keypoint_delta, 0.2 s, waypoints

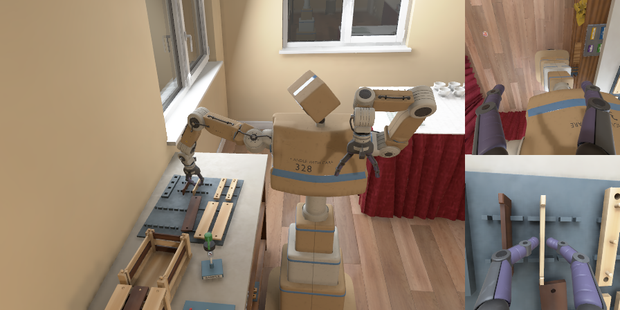R -275 1229 1805, 12 97 23, 97 -6 -23, 12, tips 0 -15 146, 0 14 147. L 422 832 1238, 0 100 0, -99 0 16, 126, tips 0 75 146, 0 -74 147. Base. Camera 1271, -3 50 86, 100 6 0

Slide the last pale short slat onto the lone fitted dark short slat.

R499500499511500500493501504t500504501i500495500 L500500499500500501500500501 B499500500
